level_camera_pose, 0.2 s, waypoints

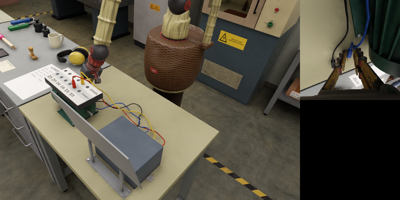R -310 730 914, -41 91 10, -76 -28 -58, 20. Camera 757, 5 65 76, 100 -7 0
R423683479459591510424472442020

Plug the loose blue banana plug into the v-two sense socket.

R423683479459591510424472442000
